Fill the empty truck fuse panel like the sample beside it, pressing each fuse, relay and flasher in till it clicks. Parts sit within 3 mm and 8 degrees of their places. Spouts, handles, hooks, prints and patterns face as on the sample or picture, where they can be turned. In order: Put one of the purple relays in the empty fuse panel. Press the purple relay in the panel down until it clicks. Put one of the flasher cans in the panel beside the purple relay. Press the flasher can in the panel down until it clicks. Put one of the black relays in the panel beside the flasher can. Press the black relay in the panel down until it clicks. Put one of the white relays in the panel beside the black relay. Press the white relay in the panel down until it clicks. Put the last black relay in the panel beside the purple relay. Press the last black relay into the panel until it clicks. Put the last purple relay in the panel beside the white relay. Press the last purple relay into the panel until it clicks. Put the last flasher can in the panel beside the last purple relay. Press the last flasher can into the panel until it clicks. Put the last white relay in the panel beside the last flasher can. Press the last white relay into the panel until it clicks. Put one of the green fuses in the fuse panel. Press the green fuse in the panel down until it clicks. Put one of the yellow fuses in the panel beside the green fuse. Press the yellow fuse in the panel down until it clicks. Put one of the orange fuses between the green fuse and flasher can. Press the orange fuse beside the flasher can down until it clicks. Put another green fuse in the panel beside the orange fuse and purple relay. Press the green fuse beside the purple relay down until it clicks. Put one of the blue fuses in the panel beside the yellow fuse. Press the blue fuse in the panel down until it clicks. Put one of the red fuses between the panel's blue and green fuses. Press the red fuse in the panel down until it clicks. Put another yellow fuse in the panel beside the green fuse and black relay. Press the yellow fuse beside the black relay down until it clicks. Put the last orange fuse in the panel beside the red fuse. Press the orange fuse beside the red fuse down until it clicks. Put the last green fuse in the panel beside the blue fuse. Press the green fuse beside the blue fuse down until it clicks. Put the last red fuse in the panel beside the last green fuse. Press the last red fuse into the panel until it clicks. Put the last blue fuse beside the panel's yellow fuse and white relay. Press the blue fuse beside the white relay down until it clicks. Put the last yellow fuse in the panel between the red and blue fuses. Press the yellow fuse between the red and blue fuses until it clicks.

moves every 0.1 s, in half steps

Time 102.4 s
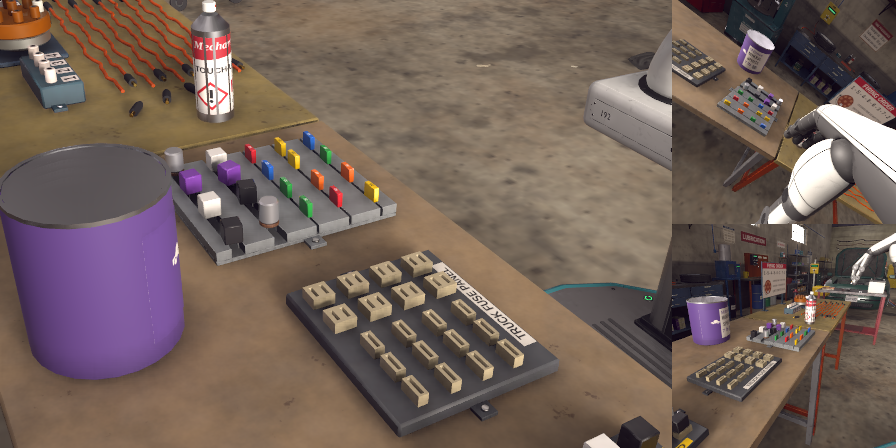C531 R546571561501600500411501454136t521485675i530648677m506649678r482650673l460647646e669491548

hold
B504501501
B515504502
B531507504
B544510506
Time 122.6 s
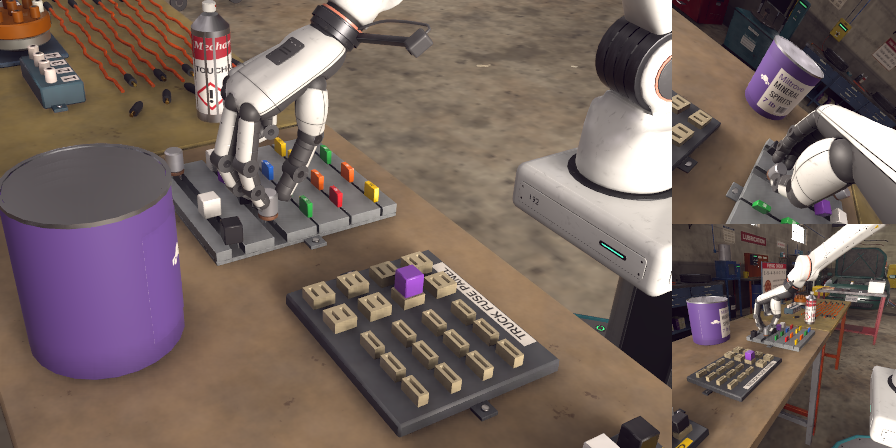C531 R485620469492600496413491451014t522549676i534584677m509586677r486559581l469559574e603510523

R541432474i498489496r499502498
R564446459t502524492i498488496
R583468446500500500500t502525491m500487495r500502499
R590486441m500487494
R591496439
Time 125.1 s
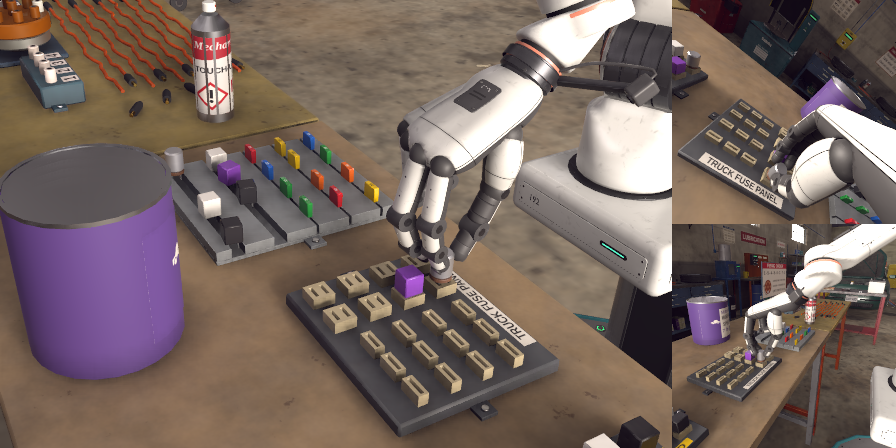C531 R534620436491600496413490451013t522550676i534584677m508586677r486561579l469559572e619509533

hold
R499504502
R499510502t501519494i498491497m500490496
Rt500506498i499497499m500497499
R501502503t500499500i500501500m500501500
R501500503t500499500i500501500m500501500
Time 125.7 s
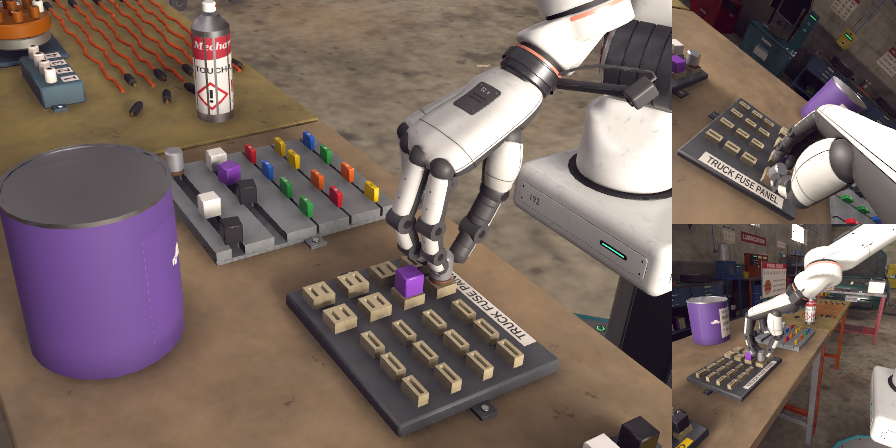C531 R534621436491599496413490451016t521548676i534585678m509587678r486561579l469559572e619509533

Rt500499500i500502500m500502500
R502496501t500498500i500502500m500502500
R500492500
R500482500
R499474502t500498500i500501500r500498505l501498505
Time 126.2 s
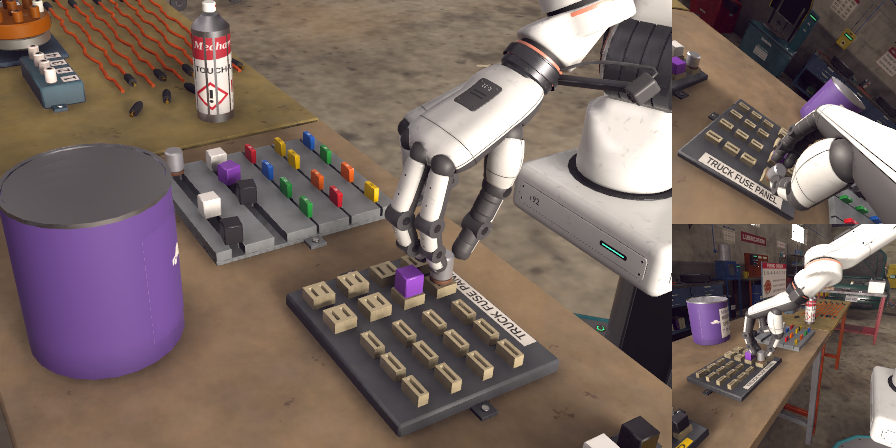C531 R534619436491599496413490451021t521546676i534587678m509589678r486561579l469559572e620510534

R492470498502500496500l500498505
R481472492504500493500i500502500r500498509l501497508
R469482486507500488500t500499500r500498507l500499505
R465492484507500486500r500500505l500500504
R477504488r500500503l501500502
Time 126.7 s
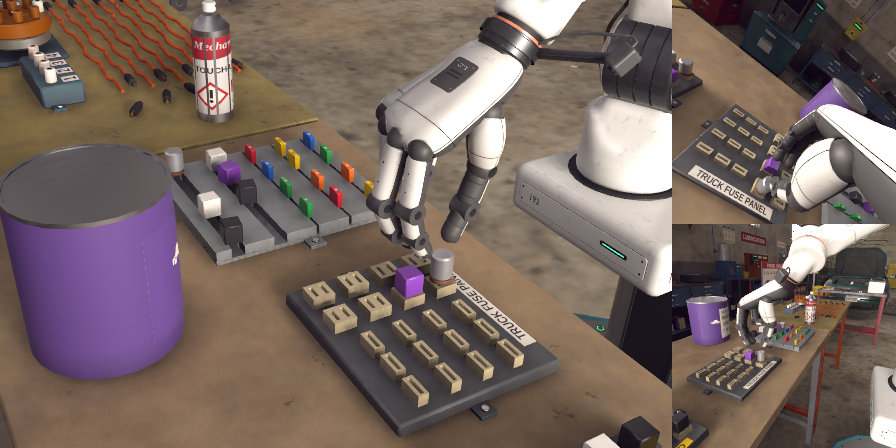C531 R529614434499600500413499451024t521544676i534589678m509589678r486558590l469556581e616509529

R493512496r500500503l501500502
R500520504l501500502
R499528506t500499501r500499502l500499502
R499536506
R500546509
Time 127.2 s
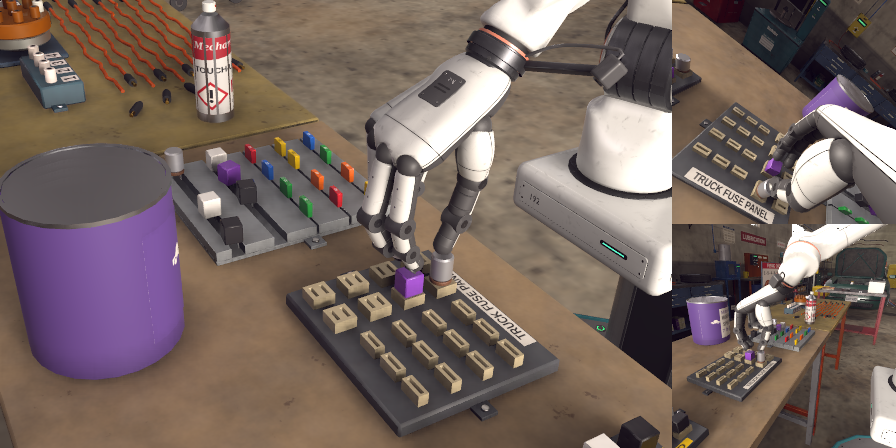C531 R528617433500600500413500451025t521544676i534590678m509589678r486557594l469555584e614509526

R500548509
hold
R497548510
Rt502497502
R496542512t503497502
